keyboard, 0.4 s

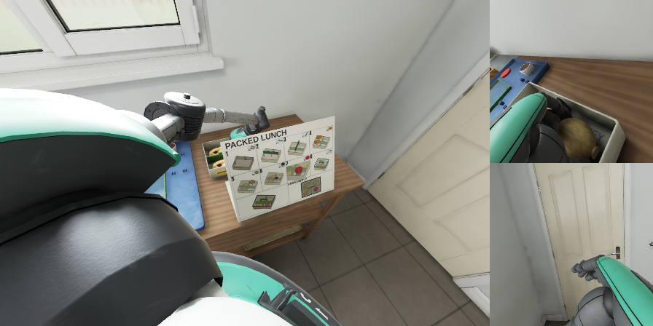R 424 78 175, 10 60 79, 95 -30 11, 96, tips 15 -12 123, 21 106 124, 4 106 125, -13 107 122, -28 104 102. L -29 561 615, 2 99 12, 96 1 -26, 41, tips 16 -8 125, 15 -84 125, 6 -45 63, -10 -43 56, -22 -42 51. Base. Head 40 48. Camera 1454, -1 75 66, 100 1 0

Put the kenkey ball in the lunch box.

L> z4 thumb 0 6 0 index 0 -7 0
